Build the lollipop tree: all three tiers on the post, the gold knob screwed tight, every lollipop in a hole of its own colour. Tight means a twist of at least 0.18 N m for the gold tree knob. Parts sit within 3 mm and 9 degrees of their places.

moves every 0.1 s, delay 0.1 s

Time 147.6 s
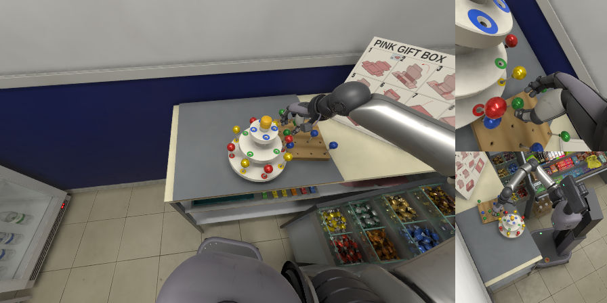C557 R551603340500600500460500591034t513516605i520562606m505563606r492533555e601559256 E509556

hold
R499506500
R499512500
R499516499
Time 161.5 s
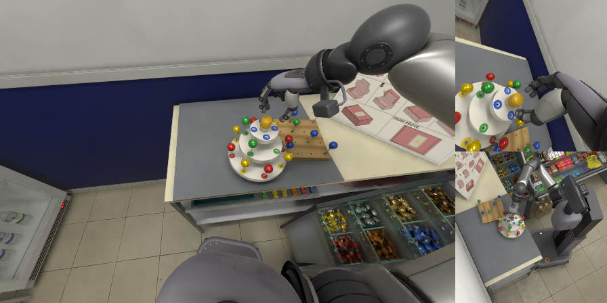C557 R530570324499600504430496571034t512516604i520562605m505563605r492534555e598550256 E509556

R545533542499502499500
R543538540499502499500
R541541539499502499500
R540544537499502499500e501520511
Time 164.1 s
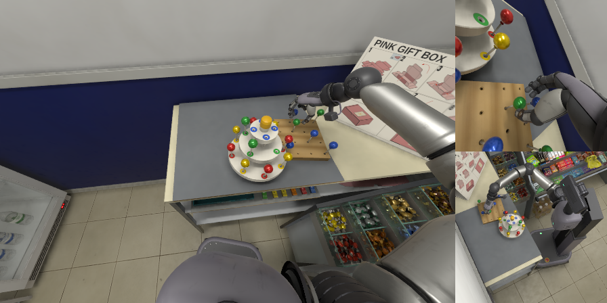C557 R562607352506600504433501575034t512516604i520562605m505563605r492534555e599563264 E509556

R499510499m500495500
Rt500504500i500496500m500495500
R499503499t500503500i500496500m501495500
Rt500503500i500496500m501495500
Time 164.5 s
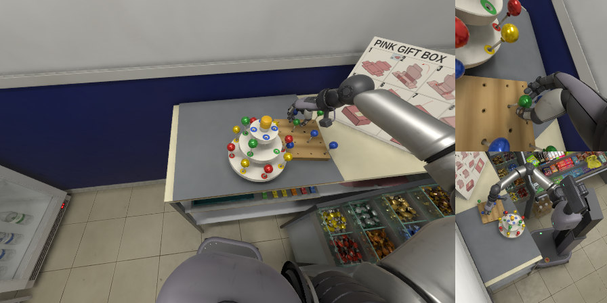C557 R562609352507600505434502575024t513521604i520557605m505557605r492534555e599564264 E509556

Rt500503500i500496500m500495500
R499498500t500499500i500496500m500500499
R498490499i499495500
R497479498t500503500i499500500m500498500e499496501
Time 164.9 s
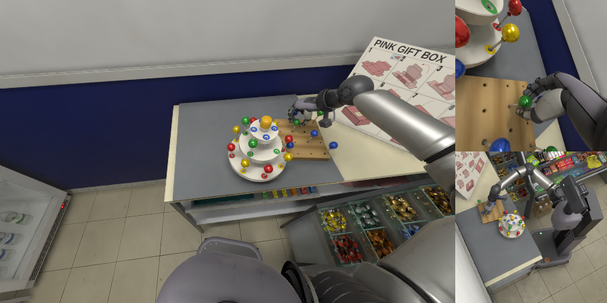C557 R562609352508600504433502575023t512519604i520553605m505555605r492534555e599564264 E509556

R491463495499496501500t501509498i499499499m500495499r500500499e498492500
R485451491498492501500t501510498r500500497e495487503
R475445485497488502500t501509498i500497499m500495498e493484505
R466446480496486502500t500509498i500496499m499494498r500500498
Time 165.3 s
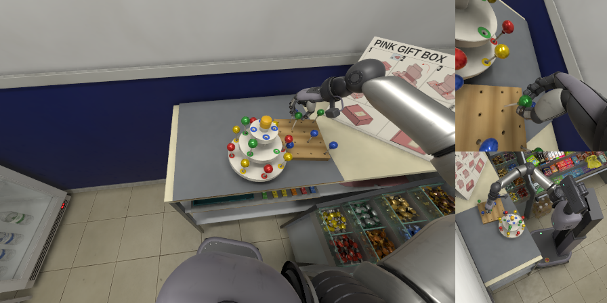C557 R558595350506600503429502570021t513522604i520554605m506555605r492534553e598560264 E509556

R459450475495485503500r500500498
R454454472495484503500r500500498
R451462470495484503500t500510498r500500498
R451473470495485503500i499496499r500500498
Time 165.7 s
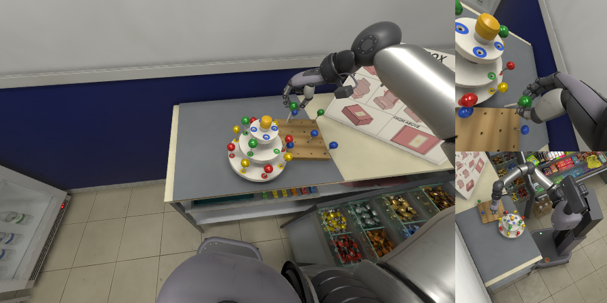C557 R542579340502600499416503555020t513522604i520554605m505554605r492534550e595554266 E509556

R458489474496487502500r500501498
R469503481497490502500m500494498r500501498
R482507489t500511498
R491506494499497501500t500511497r500501499
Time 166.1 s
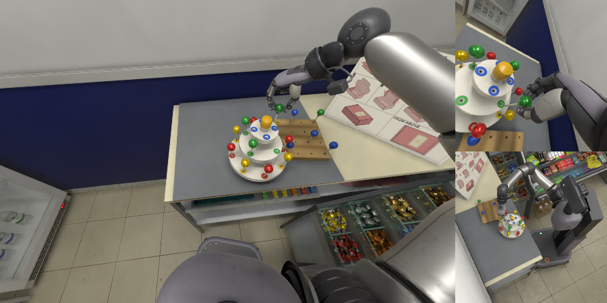C557 R533579335501600496411503546020t513522605i520554605m505554605r492535548e593553268 E509556

hold
Rm500493497r500501499
Rt500511497i499495499
hold
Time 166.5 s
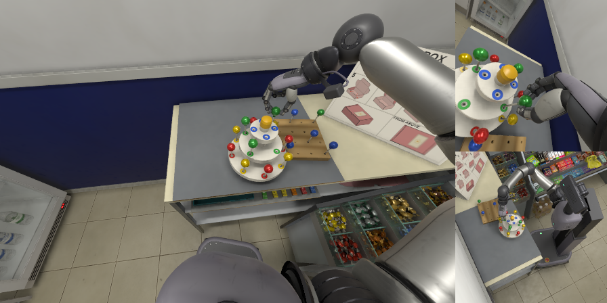C557 R532579334501600495411503545020t513522604i520554605m505554605r492536547e593553268 E509556

R499499500t500512497
hold
R498500500502500499500
R498501500503500498500
R498502500
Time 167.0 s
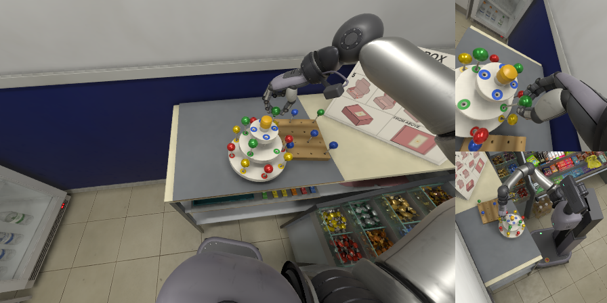C557 R532580334501600496411503545020t512522604i520553605m505554605r492536547e593553268 E509556

R498503499
R499505499
R499508499e503506500
R499510499e503507500
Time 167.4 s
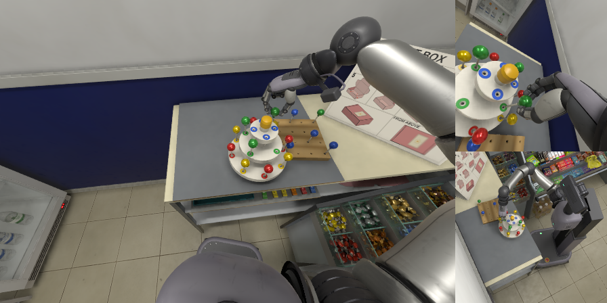C557 R532581334502600498411503545020t512522604i520553605m505554605r492536547e594553267 E509556

R499510499t500509498i500496499m500495498e503507500
R499508499t500503499i500499499m500498499
R499506499t500499500i500501500m500501500
Rt500498500i500502500m500502500
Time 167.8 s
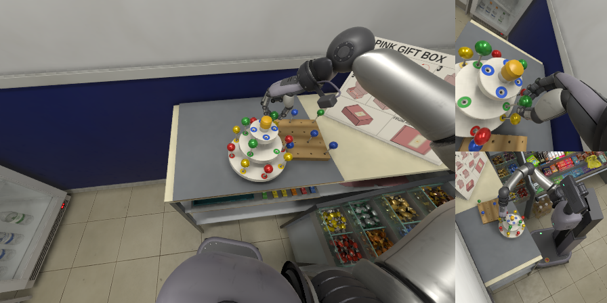C557 R532584334502600498411503545022t512521604i520554605m505555605r492536547e594555267 E509556

Rt500497500i500504500m500503500
Rt500496500i500505500m500504500
Rt500496500i500507500m500506500r500499504
Rt500498500i500505500r500498505
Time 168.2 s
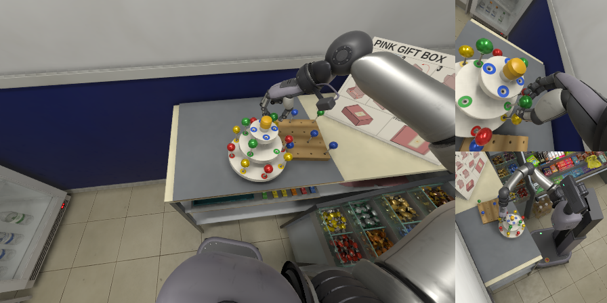C557 R532585334502600498411503545031t512517604i520560605m505560605r492535548e594555267 E509556

Rr500498506
R499494500r500499505
R499484500
R507476505501505500500
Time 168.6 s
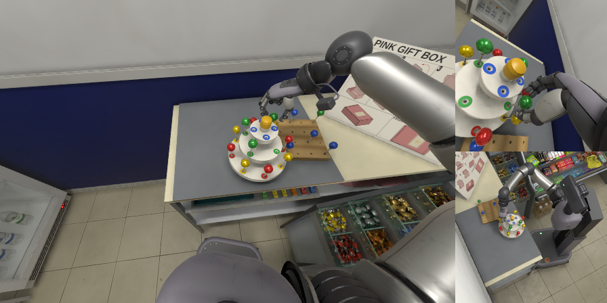C557 R532584334502600498411503545034t512516604i520563605m505562605r492533554e594555267 E509556

R522474513501513500500
R539481522501520500500
R551493528501523500500
R557506531501525500500
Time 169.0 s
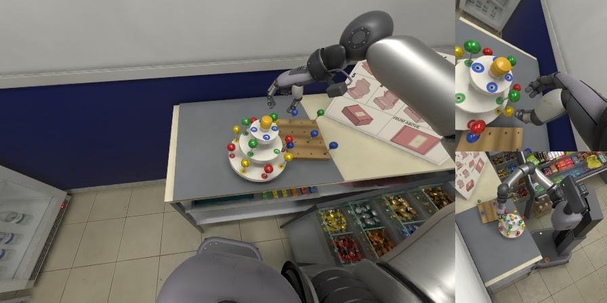C557 R542577340502600498420502560034t512516604i520563605m505562605r492534555e595553266 E509556

R558516532501525500500e507510495
R558523532501526500500e506513498
R558527532501526500500
R558529532501526500500
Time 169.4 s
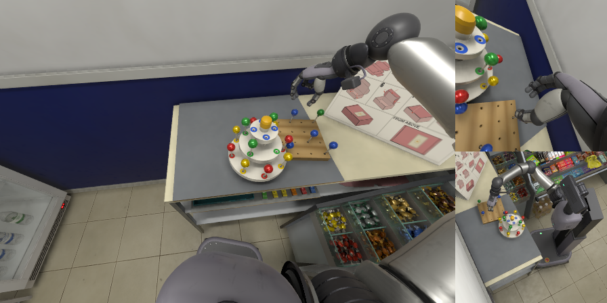C557 R559582349500600498437502578034t512516604i520563605m505562605r492534555e596556264 E509556

R557531531501526499500
R554533529501525499500
R550535528501525499500
R542534523501523500500
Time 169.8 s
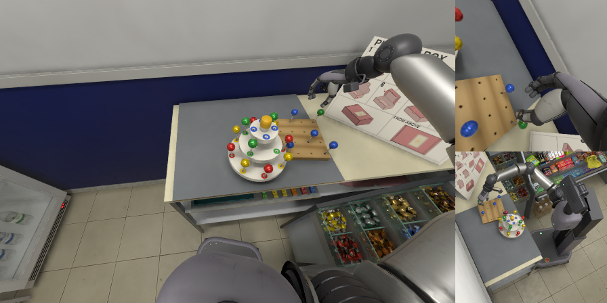C557 R577592359500600499462501592034t512516604i520563605m505562605r492534555e596559266 E509556

R530532516501519500500
R518523509501513500500
R508514504501507499500
hold
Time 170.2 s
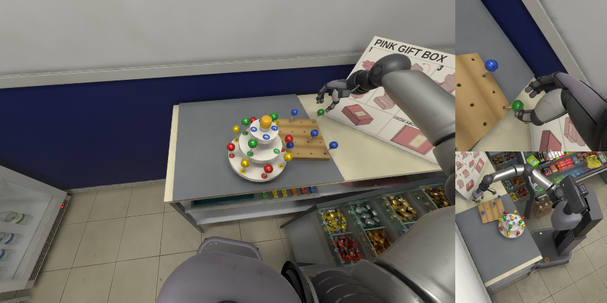C557 R588603364500600499482500598034t512516604i520563605m505562605r492534555e596561268 E509556

hold
hold
hold
R500505498502500504500
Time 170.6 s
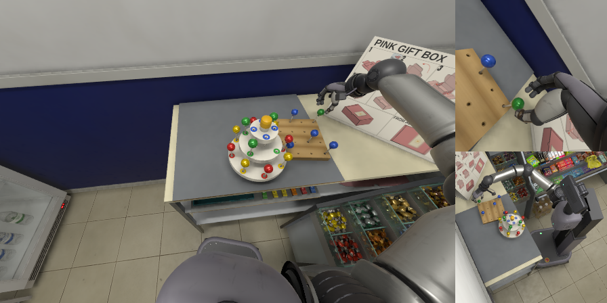C557 R588603365500600500482500598034t512516604i520563605m505562605r492534555e596561268 E509556

R500511498504500507500
R500515498504500507500
R500514499t500504500i500496500m500496500e505511496
R499510499t500505500m500495500e503508499
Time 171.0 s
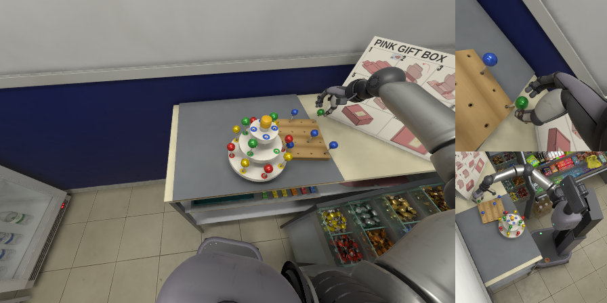C557 R588607365494600504483495598033t512517604i520562605m505562605r492534555e597564266 E509556

Rt500505500i500495500m500495500e502507500
R498502499t500504500i500496500m500495500
R499501499t500504500i500496500m500495500
Rt500499500i500495500m500499500
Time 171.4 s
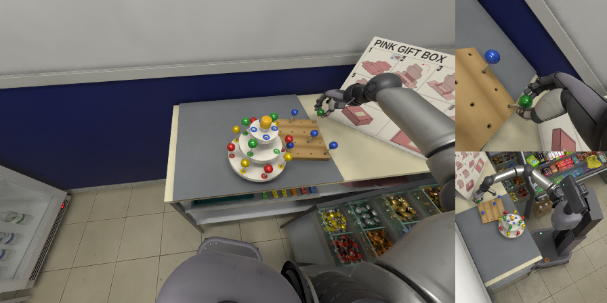C557 R588609364493600504483495598022t512521605i520556605m505556606r492534555e598566266 E509556

R499498500i500495500
R500490499t500502500i499500500m500498499
R498479497500501500500t501509499i500500499m500496499
R490467489499505500500t501510498i500499499m500495499r500500498
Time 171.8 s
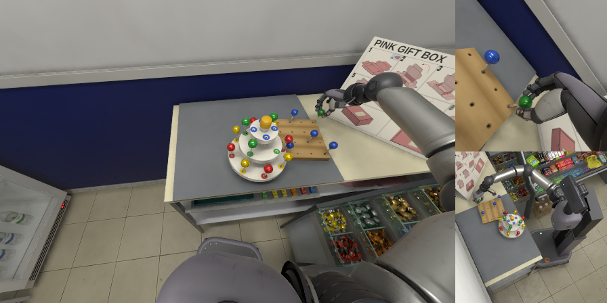C557 R588607364493600504483495598021t512521605i520555605m505555605r492534555e598565266 E509556

R479459478499509500500t501510498i500497499
R468458468498512500500i499496499m500494498r500500497
R460460461498514500500i499495499
R456464457498515500500t501511497m500493497r500500498
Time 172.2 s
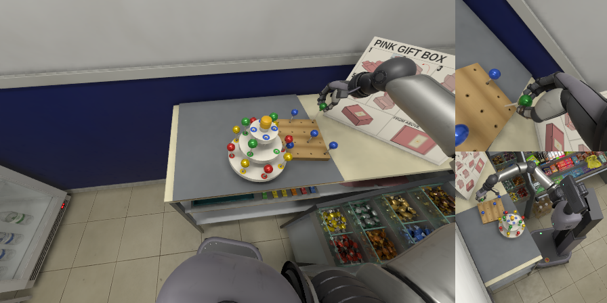C557 R580594356494600503494497600020t513522605i520555605m505555606r492534552e600558259 E509556

R454466456498516499500t501512497i499495499r500500498e505485477
R453467455498516500500m500493497r500500498e502486483
R453468455498516500500r500500498
R452469454498516500500r500501498
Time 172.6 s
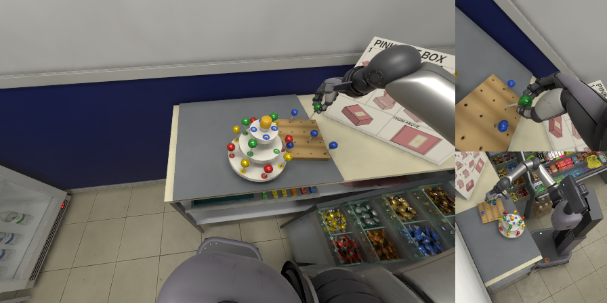C557 R565584342494600502511499599020t513523605i520554605m505555605r492534550e601553253 E509556

R452471454498516500500
R451474453498516500500
R450479453498516500500t500512496r500501499
R450489453498516499500e484474504
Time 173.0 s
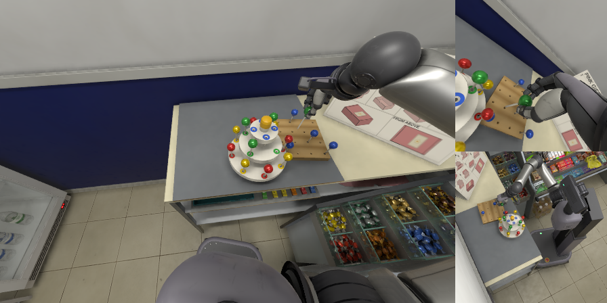C556 R550575327495600501529500596020t513523605i520554605m505555605r492535548e598545251 E509556

R453499455498516499500e483476508
R463511465498514500500
R476518477498511500500
R488516488
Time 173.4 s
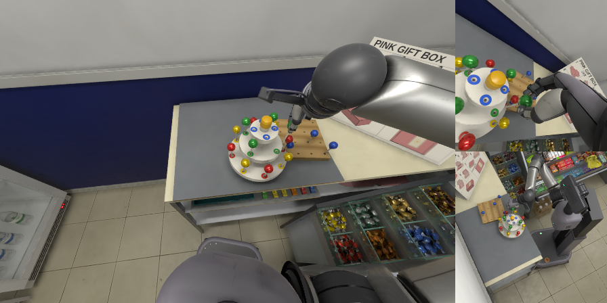C556 R537577315495600500544502590020t513523604i520554605m505555605r492535547e594539254 E509556

hold
hold
R498501500
hold
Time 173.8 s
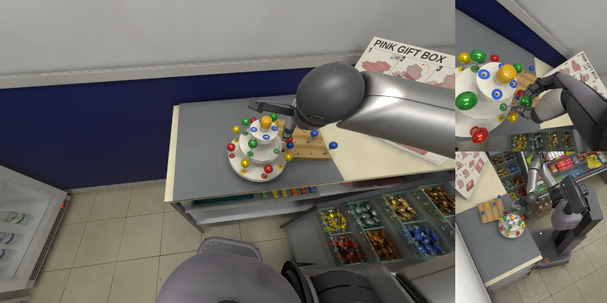C556 R536580314495600499546503589020t513523604i520554605m505555605r492535547e593538254 E509556

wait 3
R498500501
hold
R499500501500501500500
R499500500
hold
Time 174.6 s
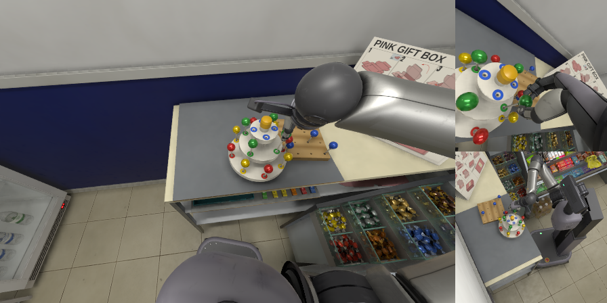C557 R536580314495600499547503588020t513523604i520554605m505555605r492535547e593538255 E509556

hold
hold
R498501500
R498503501
R498506501
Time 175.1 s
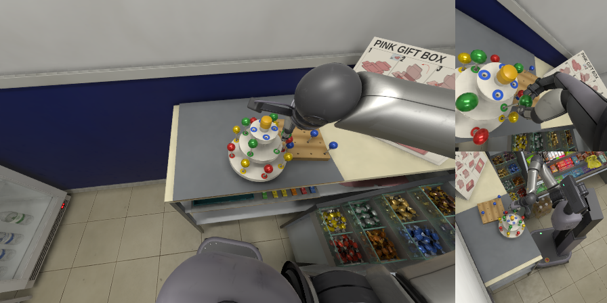C556 R536580314495600499547503588020t513523604i520554605m505555605r492535547e593538255 E509556

R499509500
R499510500t499512497r500501499
R499510500t499509498i500496499m500495498
R498509500t500503500i500499500m500498500r499500500
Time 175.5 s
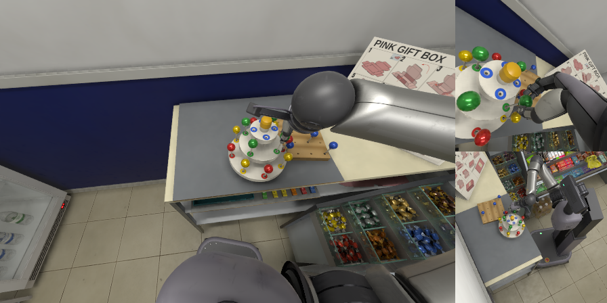C556 R536583314495600499547503588020t512522604i520554605m505555605r492536547e593539255 E509556

R498507500t501499500i500501500m500501500r500499501
Rt501498500i500503500m500502500
Rt501497500i500504500m500503500
Rt500496500i500504500m500504500
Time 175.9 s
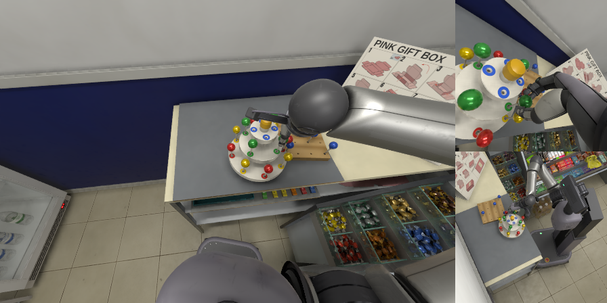C556 R535585314495600499547503588026t513519604i520558605m505558606r492535548e593539256 E509556

Ri500505500m500506500r500499503
Rr500499505
Rr500499505
R499494500500499500500t500499500i500501500r500500504
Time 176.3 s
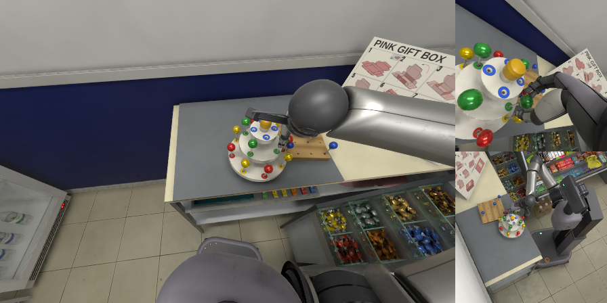C556 R535585314495600499547503588033t513517604i520562605m505563606r492534552e593539256 E509556

R499484500r500500503
R504478501500495499500
R513478502500488499500
R525489506500481498500
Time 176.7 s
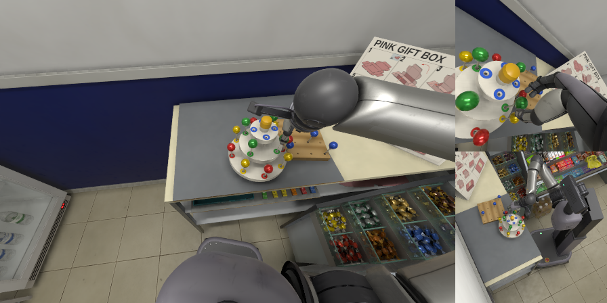C557 R538579315496600499540503592034t512516604i520562605m505563606r492534555e594539253 E509556

R537506509501477499500
R540522515501476498500
R534532523501475498500e522541485
R521540527501475498500
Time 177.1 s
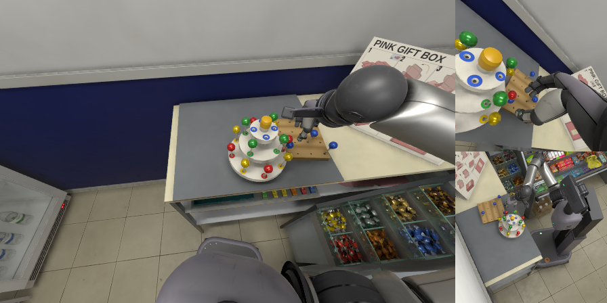C556 R548584319497600499517502598034t512516604i520562605m505563606r492534555e602551246 E509556

R507546527501475498500
R499547521501478498500
R496543513501482498500
R497532505501487499500
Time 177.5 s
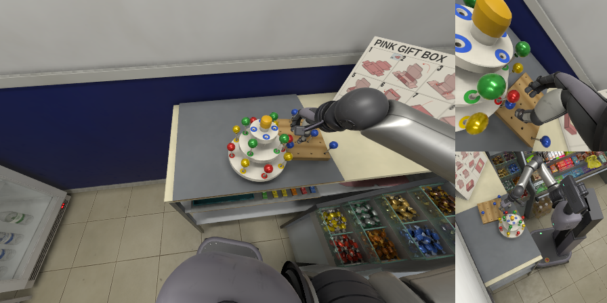C557 R550600326500600499490501600034t512516604i520562605m505563606r492534555e604557248 E509556

R498519501
hold
hold
hold
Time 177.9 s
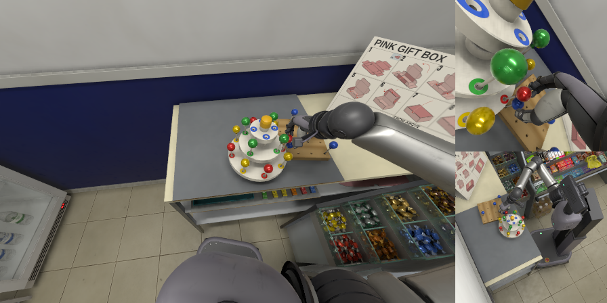C556 R550603327500600500485500599034t512516604i520562605m505563606r492534555e604559248 E509556

hold
R498506500504500497500
R498512499507500496500
R498515499506500496500
R498514499t500504500i500496500m500495500
